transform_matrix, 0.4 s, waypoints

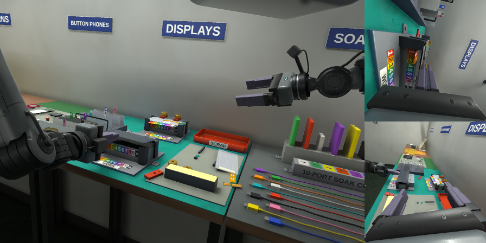R 173 -89 250, 69 68 -26, 72 -58 38, 94. L 249 276 78, 83 -55 -11, 9 -6 99, 0. Base. Camera -428 224 316, 94 -22 -25, -19 -98 10
right matrix: -0.106 0.720 0.685 0.173 0.450 -0.580 0.679 -0.089 0.887 0.381 -0.263 0.250; gripper: 0.094
left matrix: 0.554 0.088 0.828 0.249 0.832 -0.061 -0.551 0.276 0.002 0.994 -0.107 0.078; gripper: 0.000
base: 0.000 0.000 0.000

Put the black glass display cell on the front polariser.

right matrix: -0.106 0.720 0.686 0.173 0.450 -0.580 0.679 -0.089 0.886 0.381 -0.263 0.250
left matrix: 0.554 0.089 0.828 0.249 0.833 -0.061 -0.550 0.276 0.002 0.994 -0.108 0.061; gripper: 0.020
